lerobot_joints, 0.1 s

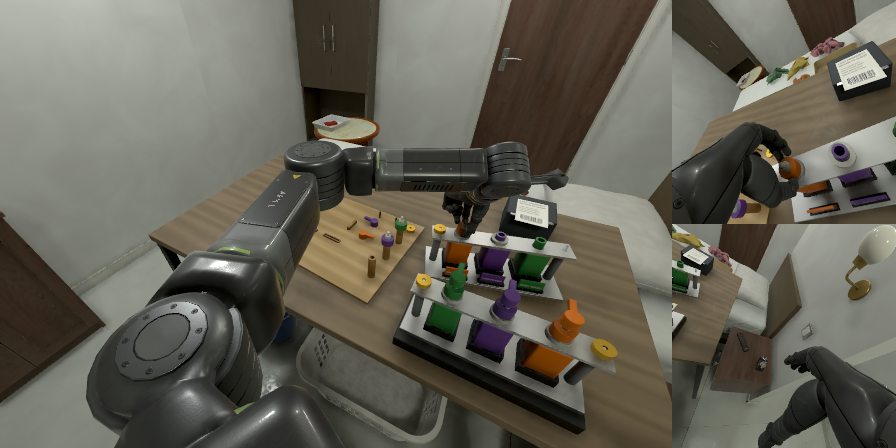R joints 14 119 15 121 107 -67 38, 365 -335 1190, 0 0 -100, 100 0 0, 96, tips 15 -12 123, 21 106 124, 4 106 125, -13 107 122, -28 104 102. L joints 91 43 -88 86 52 -92 92, 589 312 983, 1 -1 -100, -64 -77 0, 33, tips 15 -23 124, 24 -71 125, 7 -71 125, -10 -40 66, -21 -39 59. Torso joints 295. Base. Head 54 37. Camera 62 70 1398, 44 65 -62, 81 -59 -3
{"right_j1.pos": 14.4, "right_j2.pos": 118.9, "right_j3.pos": 15.3, "right_j4.pos": 121.5, "right_j5.pos": 107.4, "right_j6.pos": -66.8, "right_j7.pos": 38.1, "right_grip.pos": 100, "right_thumb_x.pos": 15.0, "right_thumb_y.pos": -12.1, "right_thumb_z.pos": 123.1, "right_index_x.pos": 21.1, "right_index_y.pos": 105.7, "right_index_z.pos": 124.2, "right_middle_x.pos": 4.0, "right_middle_y.pos": 106.3, "right_middle_z.pos": 125.3, "right_ring_x.pos": -12.5, "right_ring_y.pos": 106.7, "right_ring_z.pos": 121.6, "right_little_x.pos": -28.1, "right_little_y.pos": 104.4, "right_little_z.pos": 102.2, "left_j1.pos": 91.5, "left_j2.pos": 43.3, "left_j3.pos": -88.1, "left_j4.pos": 86.0, "left_j5.pos": 52.4, "left_j6.pos": -92.3, "left_j7.pos": 91.6, "left_grip.pos": 34, "left_thumb_x.pos": 15.3, "left_thumb_y.pos": -23.1, "left_thumb_z.pos": 124.3, "left_index_x.pos": 24.1, "left_index_y.pos": -71.2, "left_index_z.pos": 125.2, "left_middle_x.pos": 6.6, "left_middle_y.pos": -71.2, "left_middle_z.pos": 125.1, "left_ring_x.pos": -9.6, "left_ring_y.pos": -39.8, "left_ring_z.pos": 65.7, "left_little_x.pos": -21.1, "left_little_y.pos": -38.8, "left_little_z.pos": 59.4, "t1.pos": 294.6, "forward.pos": 0.0, "left.pos": 0.0, "turn_left.pos": 0.0, "pan.pos": 54.0, "tilt.pos": 37.1}

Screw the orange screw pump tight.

{"right_j1.pos": 14.6, "right_j2.pos": 119.1, "right_j3.pos": 15.7, "right_j4.pos": 121.1, "right_j5.pos": 107.9, "right_j6.pos": -67.2, "right_j7.pos": 37.8, "right_grip.pos": 100, "right_thumb_x.pos": 14.9, "right_thumb_y.pos": -12.0, "right_thumb_z.pos": 123.1, "right_index_x.pos": 21.1, "right_index_y.pos": 105.6, "right_index_z.pos": 124.3, "right_middle_x.pos": 3.9, "right_middle_y.pos": 106.3, "right_middle_z.pos": 125.3, "right_ring_x.pos": -12.6, "right_ring_y.pos": 106.7, "right_ring_z.pos": 121.6, "right_little_x.pos": -28.2, "right_little_y.pos": 104.3, "right_little_z.pos": 102.2, "left_j1.pos": 92.2, "left_j2.pos": 34.1, "left_j3.pos": -88.3, "left_j4.pos": 73.6, "left_j5.pos": 55.2, "left_j6.pos": -106.7, "left_j7.pos": 110.6, "left_grip.pos": 25, "left_thumb_x.pos": 15.3, "left_thumb_y.pos": -28.0, "left_thumb_z.pos": 124.3, "left_index_x.pos": 24.1, "left_index_y.pos": -67.0, "left_index_z.pos": 125.1, "left_middle_x.pos": 6.6, "left_middle_y.pos": -66.3, "left_middle_z.pos": 125.1, "left_ring_x.pos": -9.6, "left_ring_y.pos": -39.9, "left_ring_z.pos": 65.4, "left_little_x.pos": -20.9, "left_little_y.pos": -38.7, "left_little_z.pos": 59.4, "t1.pos": 291.6, "forward.pos": 0.0, "left.pos": 0.0, "turn_left.pos": 0.0, "pan.pos": 54.0, "tilt.pos": 37.1}
